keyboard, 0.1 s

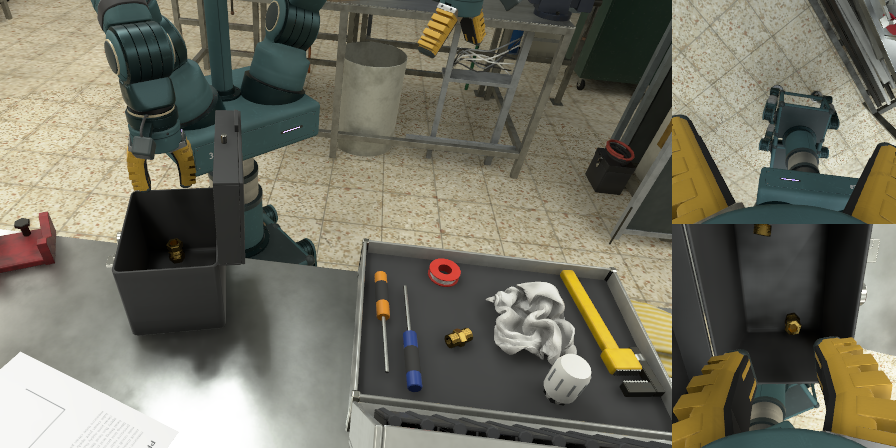R -235 441 607, 1 100 -3, -95 0 -30, 42. L 226 290 843, 0 100 0, -77 0 -64, 87. Camera 1537, 5 64 76, 100 -7 0

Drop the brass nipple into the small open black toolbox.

R> d4 r24 s3 k2 l1 z5
